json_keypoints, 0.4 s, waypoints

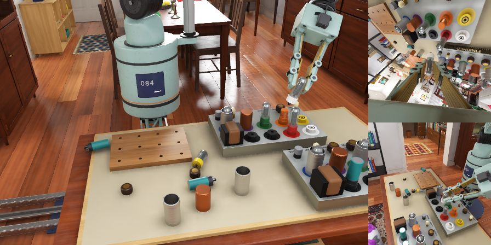R 664 418 229, 61 -47 -63, 34 88 -33, 26. Base. Camera 1453 -40 617, -85 12 -52, 16 99 -3
{"arm": {"points": [590.0, 474.6, 304.6, 655.9, 397.8, 236.2, 671.4, 438.5, 221.0]}, "base": [0.0, 0.0, 0.000]}

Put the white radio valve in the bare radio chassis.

{"arm": {"points": [564.1, 509.4, 267.4, 644.8, 465.7, 187.9, 653.1, 501.7, 185.2]}}
